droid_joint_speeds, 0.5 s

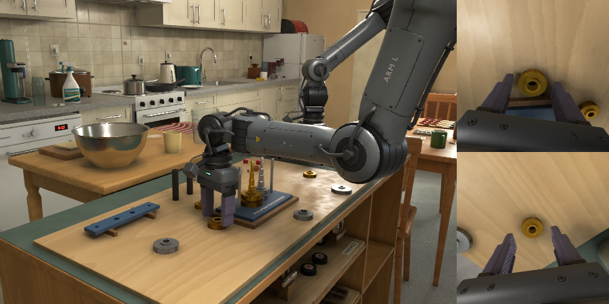R joints 82 46 -123 86 -50 -4 -108, 467 -341 70, 1 0 -100, 86 -51 1, 58. L joints 10 -2 -16 82 20 -92 -110, 481 152 39, 0 0 -100, 96 -27 0, 63. Torso joints 770. Base. Camera -54 890 425, 55 -80 -25, -82 -57 1

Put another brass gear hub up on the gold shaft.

[0.00, 0.00, 0.00, 0.00, 0.00, 0.00, 0.00, 0.38, 0.00, -0.02, 0.02, -0.07, -0.02, 0.06, 0.00, 0.64, 0.000, 0.000, 0.000, 0.000]
